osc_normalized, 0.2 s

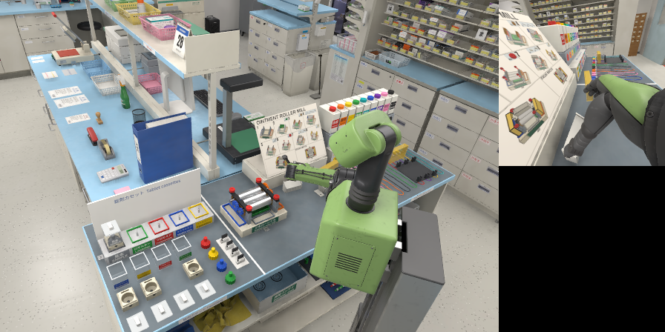R 314 -765 128, 38 -52 -77, -73 -68 10, 96, tips 15 -18 120, 21 111 121, 4 113 122, -12 113 118. Base. Camera 117 713 1209, 24 -78 -58, -94 -33 5

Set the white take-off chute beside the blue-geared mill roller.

[0.002, 0.003, -0.123, 0.000, 0.000, 0.000, -1.00, 0.000, 0.000, 0.000, 0.000, 0.000, 0.000, 0.000, 0.000, 0.000, 0.000, 0.000, 0.000, 0.000, 0.000, 0.000]
